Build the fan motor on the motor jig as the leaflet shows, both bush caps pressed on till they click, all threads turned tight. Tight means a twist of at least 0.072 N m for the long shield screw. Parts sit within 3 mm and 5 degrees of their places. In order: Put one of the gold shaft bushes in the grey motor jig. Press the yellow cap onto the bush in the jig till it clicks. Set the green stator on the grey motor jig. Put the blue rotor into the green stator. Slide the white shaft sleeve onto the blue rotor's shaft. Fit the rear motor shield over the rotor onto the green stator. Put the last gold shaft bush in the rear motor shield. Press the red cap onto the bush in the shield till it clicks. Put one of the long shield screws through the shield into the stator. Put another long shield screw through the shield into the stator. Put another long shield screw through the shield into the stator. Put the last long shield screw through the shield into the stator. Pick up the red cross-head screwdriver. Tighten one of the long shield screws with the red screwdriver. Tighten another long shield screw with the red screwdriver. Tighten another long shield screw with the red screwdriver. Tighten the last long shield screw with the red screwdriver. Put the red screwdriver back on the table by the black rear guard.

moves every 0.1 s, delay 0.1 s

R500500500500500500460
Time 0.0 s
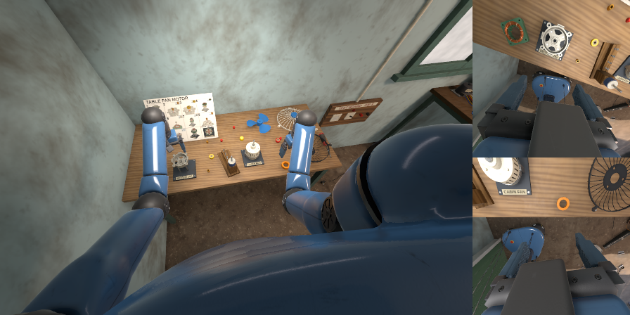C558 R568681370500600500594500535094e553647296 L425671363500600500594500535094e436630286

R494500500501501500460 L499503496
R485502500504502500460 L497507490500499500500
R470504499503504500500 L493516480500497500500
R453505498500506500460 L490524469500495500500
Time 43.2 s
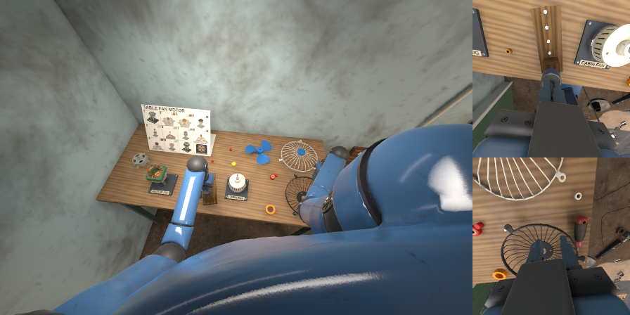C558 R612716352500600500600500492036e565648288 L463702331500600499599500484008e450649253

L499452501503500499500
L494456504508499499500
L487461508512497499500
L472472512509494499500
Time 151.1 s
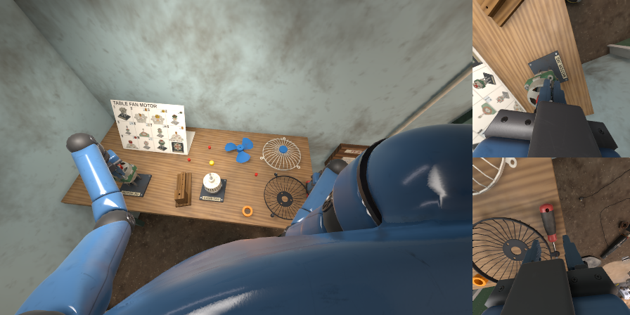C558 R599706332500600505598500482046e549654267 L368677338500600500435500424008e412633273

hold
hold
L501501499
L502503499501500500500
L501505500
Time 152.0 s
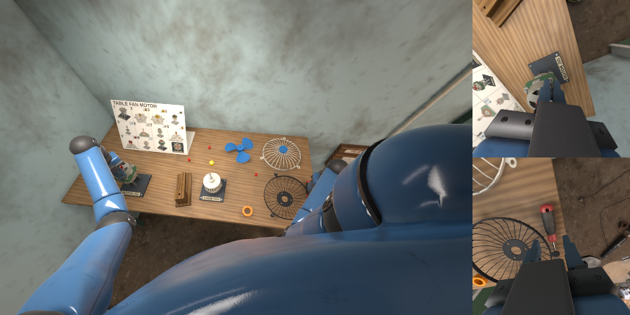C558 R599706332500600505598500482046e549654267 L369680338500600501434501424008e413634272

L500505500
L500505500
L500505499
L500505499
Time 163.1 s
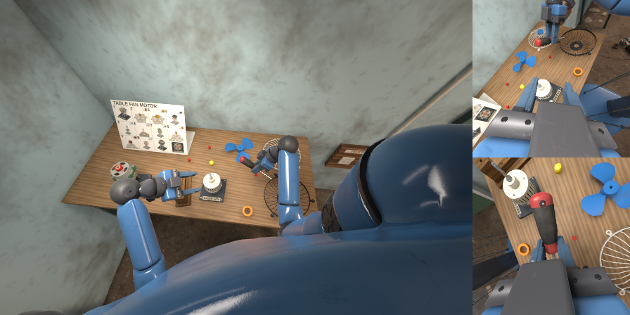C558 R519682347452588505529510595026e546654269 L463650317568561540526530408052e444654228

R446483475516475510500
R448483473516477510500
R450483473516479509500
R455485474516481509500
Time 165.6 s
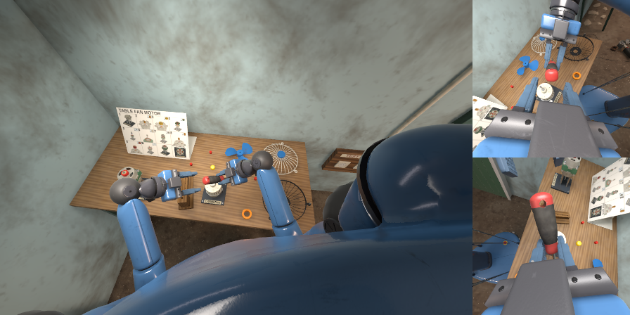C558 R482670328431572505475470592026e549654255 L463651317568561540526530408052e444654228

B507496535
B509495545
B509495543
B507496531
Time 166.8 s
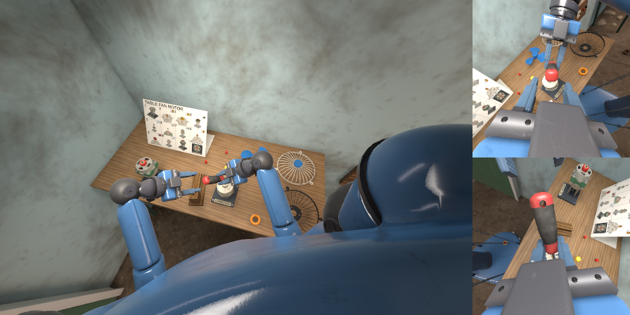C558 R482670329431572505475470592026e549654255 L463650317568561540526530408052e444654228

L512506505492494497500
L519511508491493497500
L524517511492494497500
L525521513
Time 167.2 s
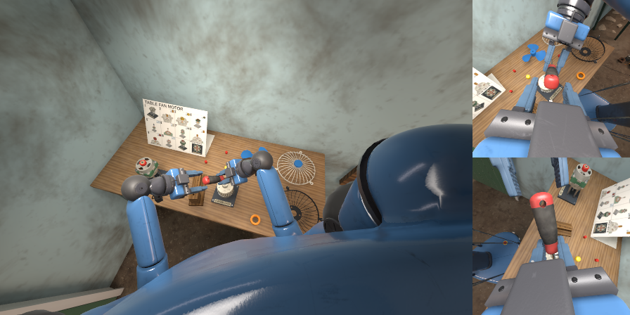C558 R482670329431572505475470592026e549654255 L469655320567563538535519408052e444654228

L523521513499499499460
L517517510500499500460
L511511507500500500460
L506506503500500500500
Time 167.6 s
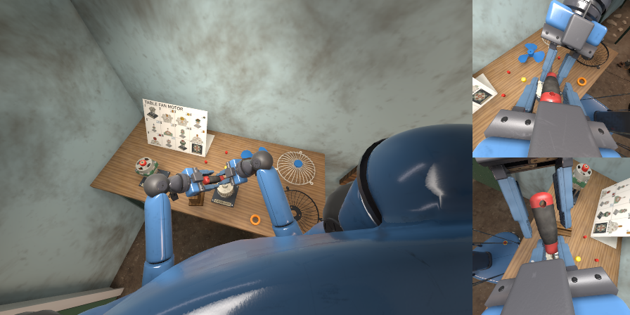C558 R482670328431572505475470592026e549654255 L478663325567564538537516409052e445654228

L502501500500500500460
L500500499500500500465
hold
hold
hold
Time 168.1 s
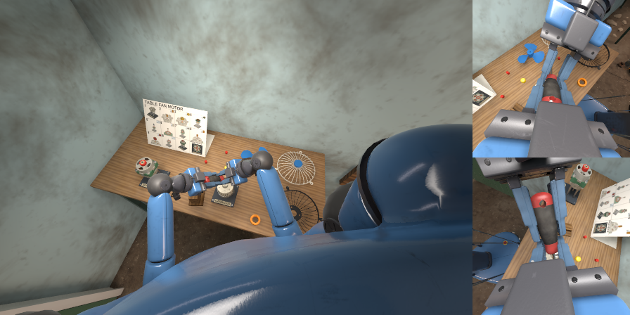C558 R482670328431572505475470592026e549654255 L479664326567563538537516409031e445654229

hold
R500500500500500500524
hold
hold
hold
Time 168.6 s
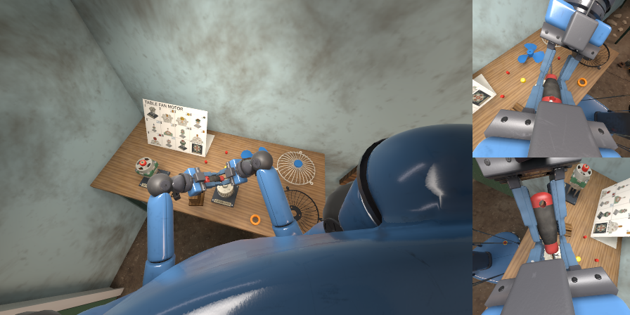C558 R482670328431572505475470592033e549654255 L479664326567564538537516409031e445654229

hold
hold
R503497499
R508492499
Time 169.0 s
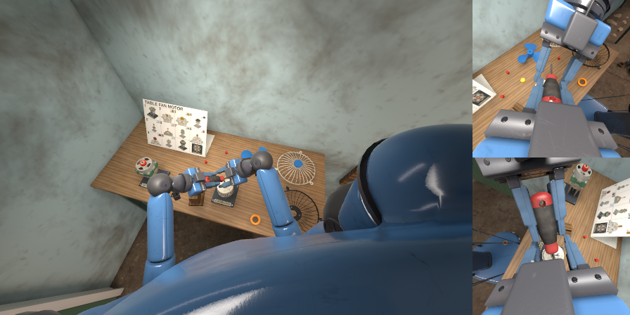C558 R482670328431573505475470592050e549654255 L479664326567564538537516409031e445654229

R514485499
R519479498
R519479498 L498499501498498500500
R515484499 L494499502494495499500
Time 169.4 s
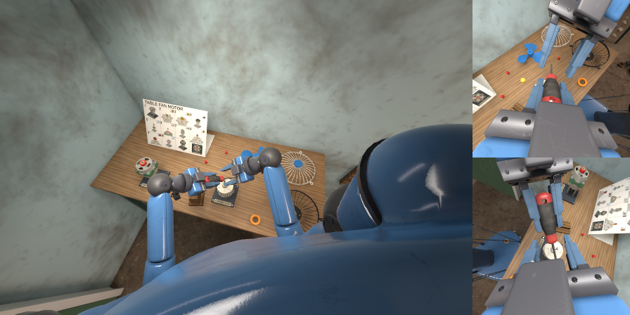C558 R488664328431572505475470592050e548654255 L479664326567564538537516409031e445654229

R510491499 L489499505489490497500
R506497499 L483499509483485495500
R504500500 L479499511479481494500
R504501500 L477498511477478494500
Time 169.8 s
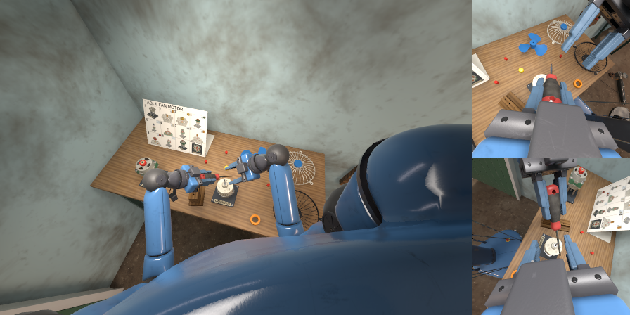C558 R493659328431572505475470592050e547654255 L473664329564568536554494416031e444654233

R504501500 L477498511477477494500
R502501499 L476498511478476495500
L476498511478476495500
L476498511478475495500
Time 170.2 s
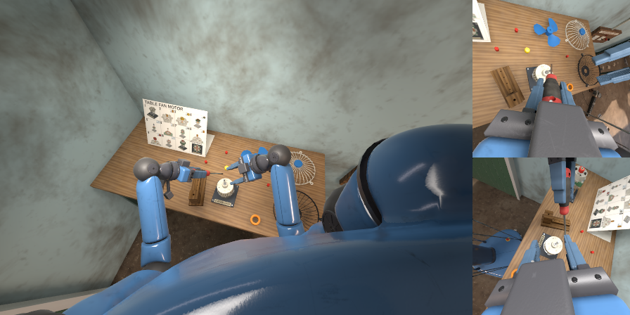C558 R494660327431572505475470592050e547654255 L463663334557575533577464448031e442652242

L476499512479474495500
L477499512480474496500
L477498511480474496500
L476498511480473496500
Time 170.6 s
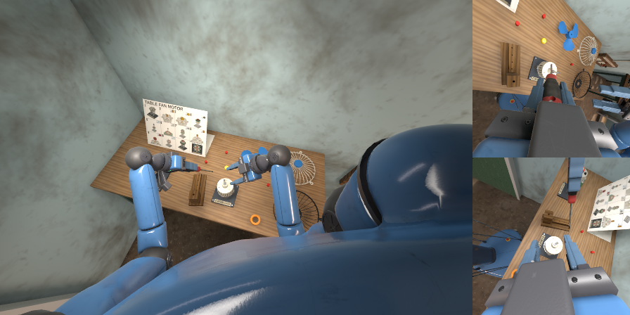C558 R494660327431572505475470592050e547654255 L452663339550581529586448496031e439650251

L476498511481472497500
L477498511482472498500
L476498511483471498500
L476498511484471498500
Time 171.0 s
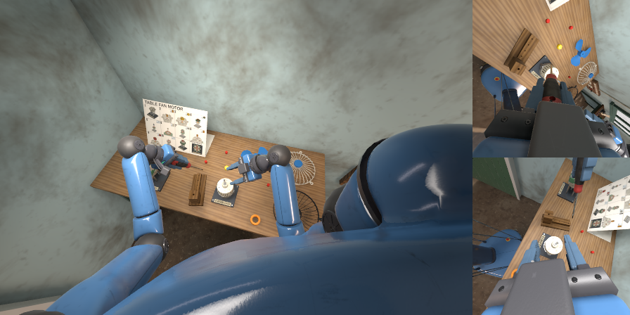C558 R494660327431572505475470592050e547654255 L441662344543587524574451546031e436647260

L476497512485471498500
L476497512488470498500
L476498512489470499500
L476498512488470499500
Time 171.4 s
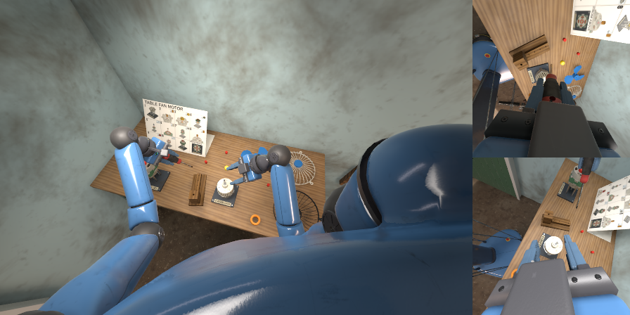C558 R494660327431572505475470592050e547654254 L431661350535591523542463583031e432643267

L476498511488469499500
L477497511489469499500
L476497512490469500500
L476498511489469500500
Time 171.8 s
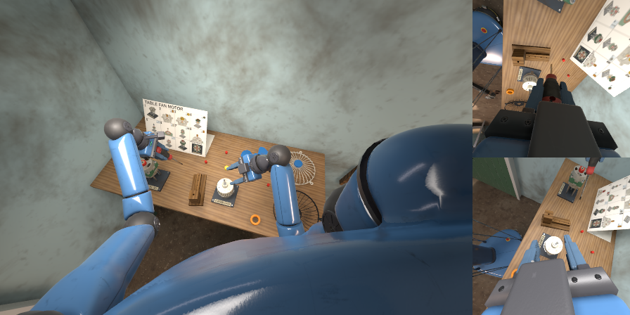C558 R494660327431572505475470592050e547654255 L420660355526595520497480598031e429638273

L476498510488468500500
L476497510488468500500
L476497511488468501500
L477497511489468502500
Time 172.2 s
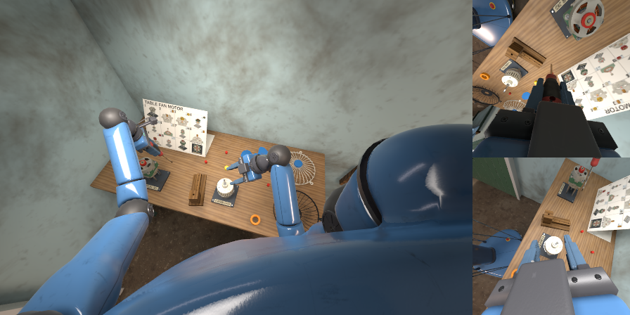C558 R494660327431572505475470592050e547654255 L410660359518597514456496590031e425632281

L477497511491467502500
L476497511493467503500
L476497511494468504500
L476497511494468505500
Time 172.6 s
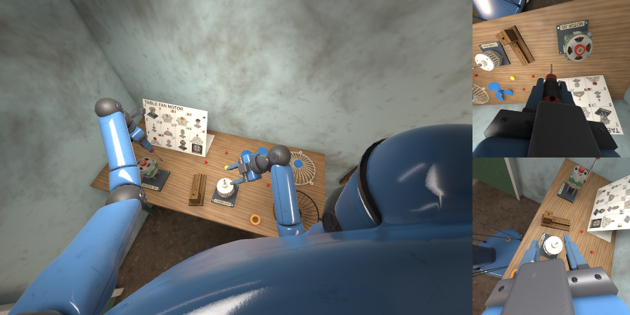C558 R494660327431572505475470592050e547654254 L398659365509599505414505552031e421623289

L478498510495469505500
L480500509497473504500
L485505507498479503500
L491511504499487502500
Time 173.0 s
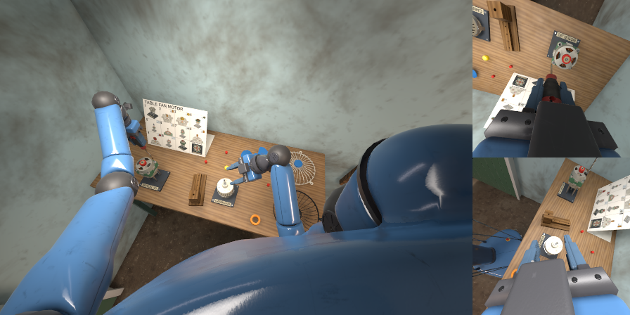C558 R494660327431572505475470592050e547654254 L389659369502600501400502510031e417614295

L496512501500494502500
L499508500
L501504500
L501502500
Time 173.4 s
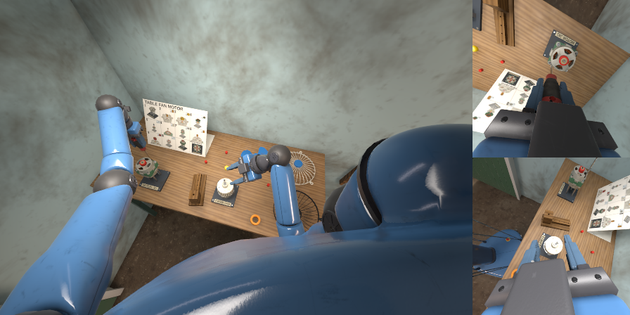C558 R494660327431572505475470592050e547654255 L387664370499600500400499501031e417612296

hold
L500502500
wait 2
L501503500500500499500
L503503500
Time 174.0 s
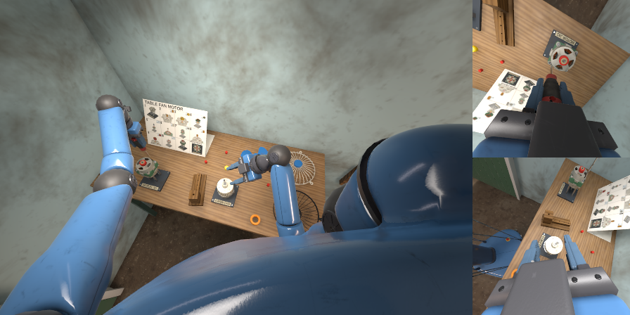C558 R494660327431572505475470592050e547654255 L387664371499600500400499501031e417612297

L505505500
L504507500500501498500
L501504501
L500504500
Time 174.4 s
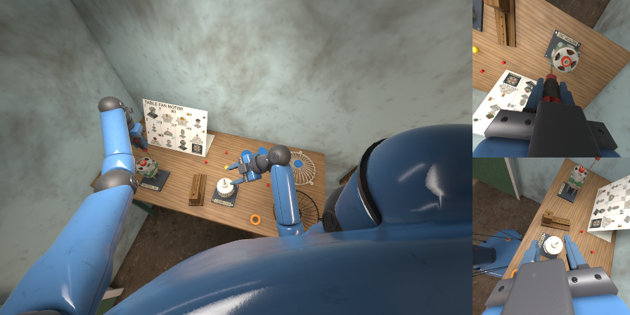C558 R494660327431572505475470592050e547654254 L388666370501600500400501502031e417612296

L500504500
L501499499
hold
hold
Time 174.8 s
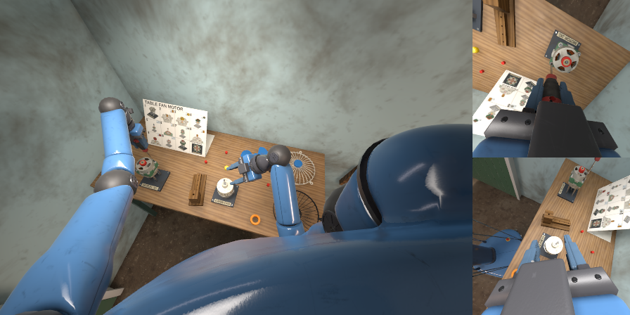C558 R494660327431572505475470592050e547654255 L388666371500600500400500502031e417612296

hold
L500499500
hold
L501499500
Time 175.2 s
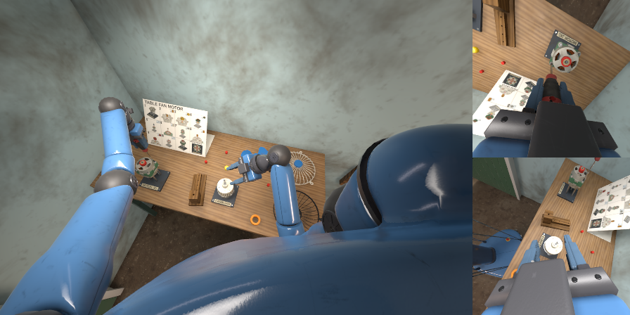C558 R494660327431573505475470592050e548654254 L388666370501600500400501502031e417612296

L501501500500499500500
L501502501500508500500
L501502501500530500500
L501503500500548499500
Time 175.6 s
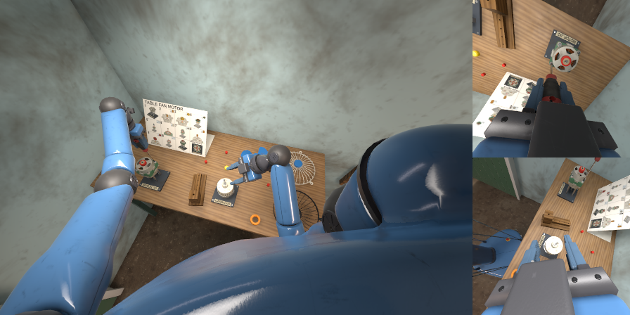C558 R494660327431572505475470592050e547654255 L388666371500600500400500506031e417612297

L500503500501554499500
L500503500501555499500
L501503500500556499500
L501502500500556500500
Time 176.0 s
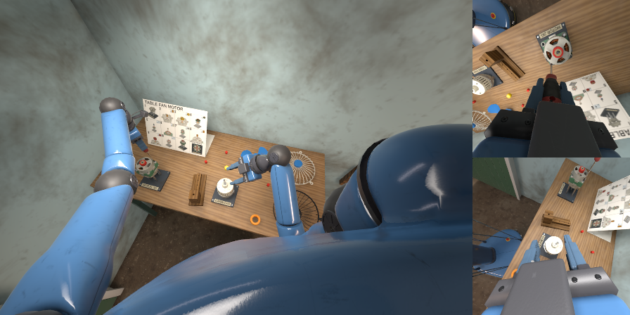C558 R494660327431572505475470592050e547654255 L388667371500600500441500581031e417612297

L501502500501556500500
L500502500500556499500
L500502500500555499500
L500502500501555499500
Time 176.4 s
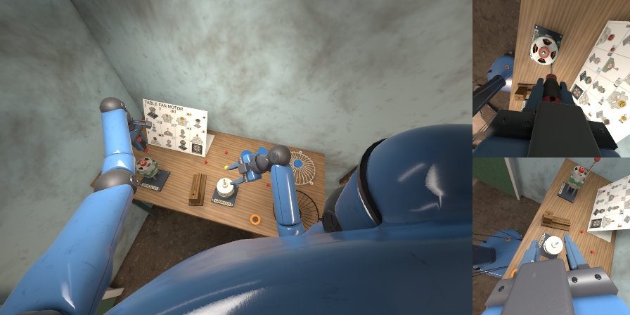C558 R494660327431572505475470592050e547654255 L388667371500600500523500597031e417612297

L500502500501555499500
L500502500500555500500
L500502500500555500500
L500502500501555500500
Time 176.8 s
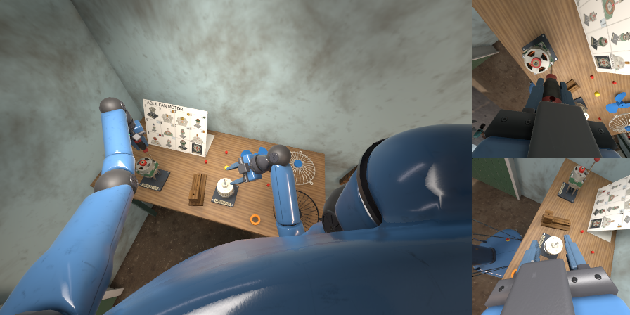C558 R494660327431572505475470592050e547654255 L388667371500600500588500548031e417612297

L500502500501555500500
L500502501500555500500
L500502501500556500500
L500502500501555499500
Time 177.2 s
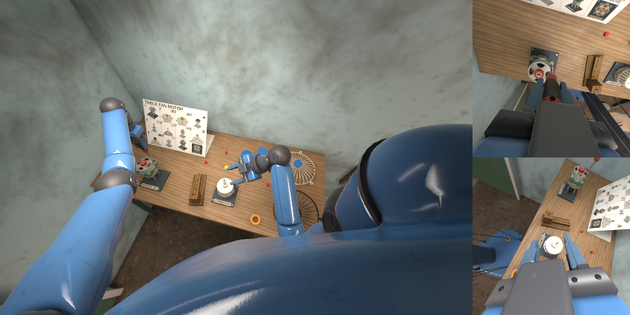C558 R494660327431572505475470592050e547654255 L388667371500600500594500466031e417612297

L500502500501555499500
L500502501501555500500
L501502501501555500500
L501502501501555500500
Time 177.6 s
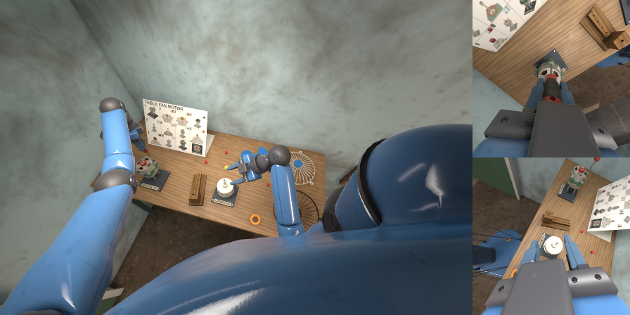C558 R494660327431572505475470592050e547654255 L388667371500600500537500407031e417612297

L500502501501555500500
L500502501501556499500
L500502501501555499500
L501502501501546500500
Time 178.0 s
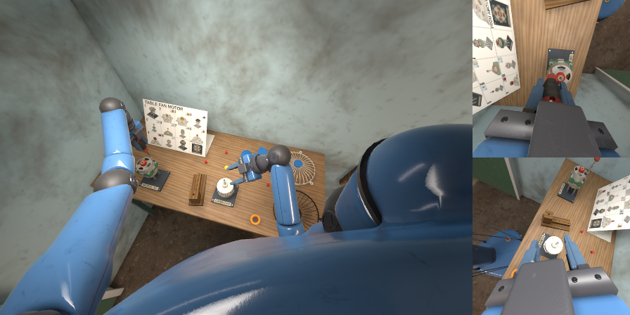C558 R494660327431572505475470592050e547654255 L388667371500600500464500407031e417612297

L501502500501525500500
hold
hold
L500499500500498499500
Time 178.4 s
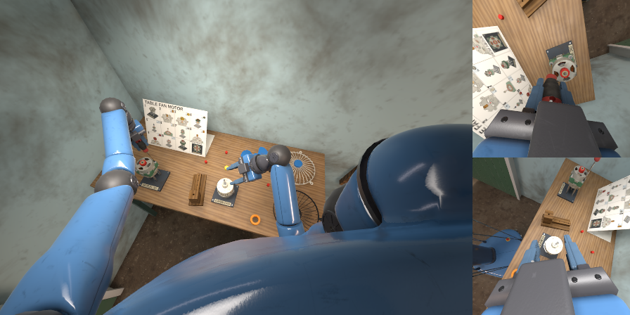C558 R494660327431572505475470592050e547654255 L388667371500600500428500430031e417612296

L501496500500492499500
L501495500500472499500
L501497500500452500500
L500498499500444500500
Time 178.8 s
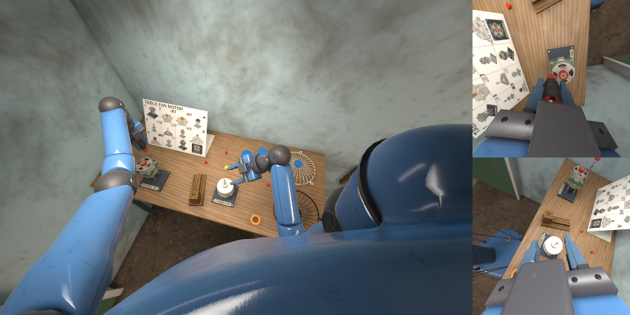C558 R494660327431573505475470592050e548654254 L389666370501600500453500412031e417613296

L500499499500443500500
L500500500499442500500
L500500500499442500500
L500499501500443500500
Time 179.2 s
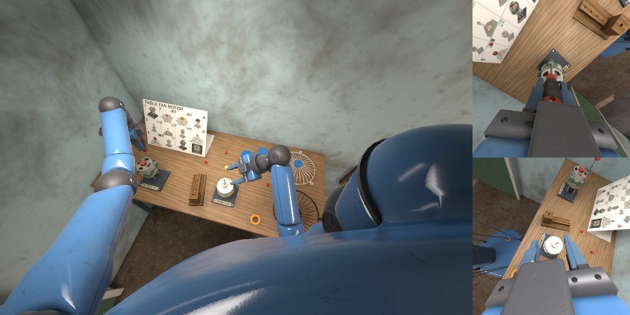C558 R494660327431572505475470592050e547654255 L389666371501600500538500407031e417612296

L500499500500442500500
L500499500500442500500
L500499500500443500500
L500499499500443500500
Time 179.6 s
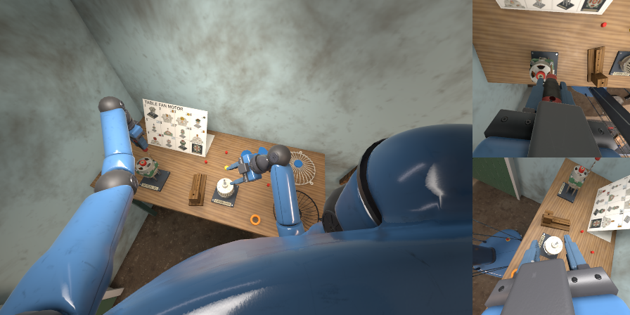C558 R494660327431572505475470592050e547654254 L389666371500600500596500471031e417612296

L500500499499442500500
L500500500499442500500
L500499501500442500500
L500499500500442500500
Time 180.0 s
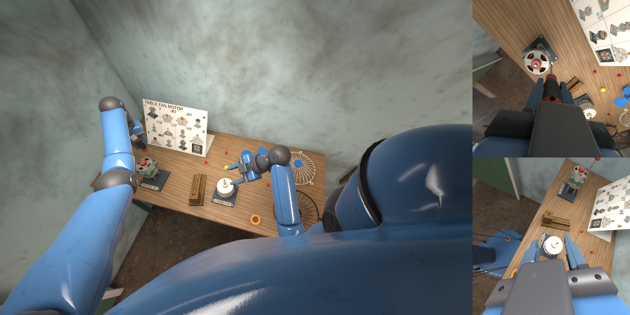C558 R494660327431572505475470592050e547654255 L388666371500600500583500556031e417612296

L500499499500442500500
L500499499500443500500
L500500499500442500500
L500500500500442500500
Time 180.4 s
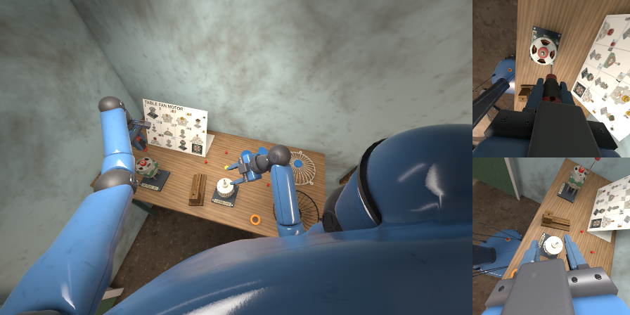C558 R494660327431572505475470592050e547654255 L388666371500600500509500600031e417612296

L500499500500442500500
L500499500500442500500
L500500499500446500500
L500503499500467500500
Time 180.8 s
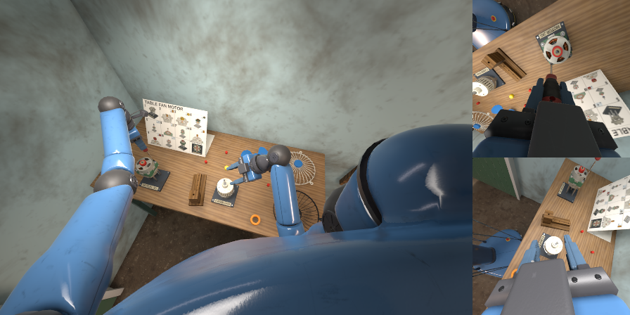C558 R494660327431572505475470592050e547654254 L388666370501600500429501570031e417612296

L500505499500493500500
L500504500500523500500
L501503500500547500500
L501502500500557500500
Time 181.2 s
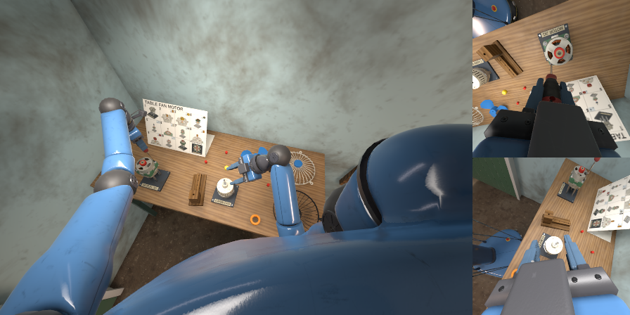C558 R494660327431572505475470592050e547654255 L388667371500600500426500568031e417612296

L500502500500559500500
L500502500500559500500
L500502500500559500500
L500502500500559500500
